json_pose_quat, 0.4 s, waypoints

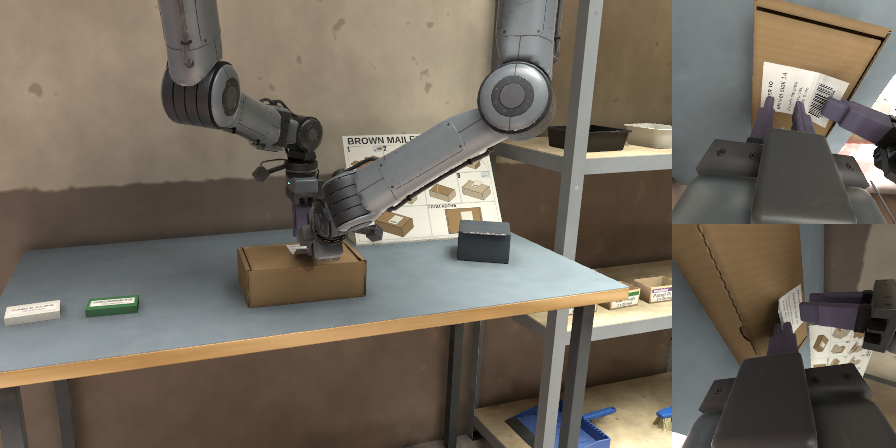R 342 -14 101, 84 -4 -55, 54 -2 84, 0. L 412 -6 114, 0 1 -100, -100 5 0, 28. Base. Camera -779 305 467, 92 -30 -26, -31 -95 0
{"right": {"position": [0.342, -0.014, 0.101], "rotation": [0.346, 0.635, 0.608, 0.328], "gripper": 0.000}, "left": {"position": [0.412, -0.006, 0.114], "rotation": [0.001, -0.691, 0.723, 0.003], "gripper": 0.028}, "base": [0.000, 0.000, 0.000]}

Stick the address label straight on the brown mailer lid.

{"right": {"position": [0.340, -0.013, 0.097], "gripper": 0.014}, "left": {"position": [0.405, -0.012, 0.085], "rotation": [0.000, -0.691, 0.723, 0.001]}}
